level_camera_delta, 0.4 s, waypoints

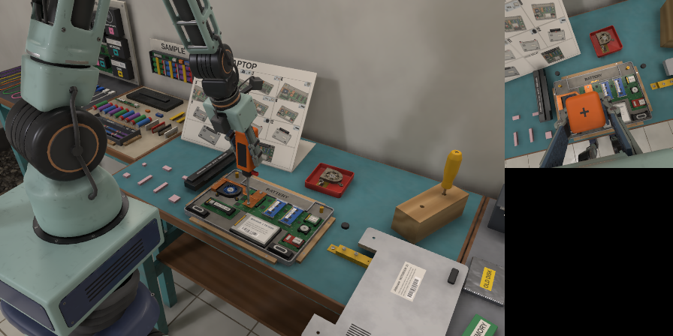R -20 532 837, 22 93 28, 81 -2 -58, 41. Base. Camera 709, -1 56 83, 100 2 0

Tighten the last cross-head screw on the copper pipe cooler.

R500511499500500500491 B500500500
